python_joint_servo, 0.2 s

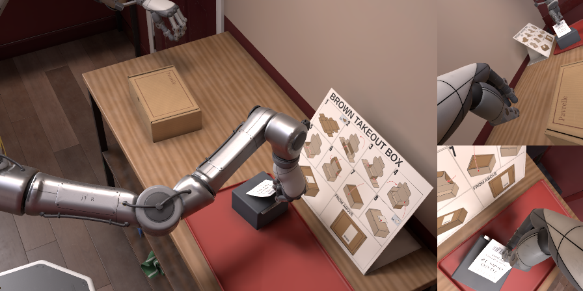R joints 67 42 -38 61 63 -106 95, 772 -335 146, -17 55 -82, 25 -78 -57, 0, tips 17 43 133, 18 55 134, 7 49 68, -11 47 60. L joints 93 77 -123 82 21 33 73, 734 367 193, 25 -28 -93, -61 70 -37, 8, tips 16 -38 135, 25 -62 135, 7 -63 135, -11 -63 131. Torso joints 717. Base. Camera 240 -1243 1333, 27 66 -70, 92 -38 -1
right.servo_j([1.165, 0.735, -0.656, 1.066, 1.100, -1.845, 1.662])
right.gripper.move(0.000)
right.move_thumb(0.017, 0.043, 0.133)
right.move_index(0.018, 0.055, 0.134)
right.move_middle(0.007, 0.049, 0.068)
right.move_ring(-0.011, 0.047, 0.060)
left.servo_j([1.627, 1.350, -2.152, 1.436, 0.368, 0.571, 1.271])
left.gripper.move(0.008)
left.move_thumb(0.016, -0.038, 0.135)
left.move_index(0.025, -0.062, 0.135)
left.move_middle(0.007, -0.063, 0.135)
left.move_ring(-0.011, -0.063, 0.131)
torso.move(0.717)
base.move(0.000, 0.000, 0.000)

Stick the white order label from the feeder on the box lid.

right.servo_j([1.233, 0.738, -0.694, 1.030, 1.150, -1.875, 1.564])
right.move_thumb(0.018, 0.056, 0.128)
right.move_index(0.020, 0.043, 0.130)
left.servo_j([1.625, 1.349, -2.151, 1.434, 0.369, 0.571, 1.270])
left.move_thumb(0.017, -0.038, 0.135)
left.move_ring(-0.011, -0.064, 0.132)
